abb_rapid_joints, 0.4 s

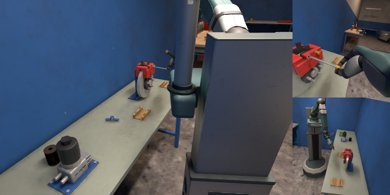R joints -14 49 113 -37 45, 643 186 265, 29 51 -81, 93 -34 12, 2, tips 15 33 124, 16 56 126, 7 45 63. Torso joints 809. Base. Camera -575 241 671, 88 7 -46, 7 -100 -1
MoveAbsJ [-14.5,49.1,112.8,-37.1,44.6], vmax, fine, tool0;
g_MoveTo 2.4;
Set_thumb [15.2,33.3,124.2];
Set_index [15.9,56.3,125.6];
Set_middle [6.8,45.0,62.9];
Set_torso [809.1];
Set_base [0.0,0.0,0.0];

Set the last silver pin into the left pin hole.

MoveAbsJ [-14.6,49.8,111.9,-36.9,44.7], vmax, fine, tool0;
g_MoveTo 0.0;
Set_thumb [17.1,49.1,118.8];
Set_index [18.9,39.4,118.6];
Set_base [0.1,0.0,0.0];
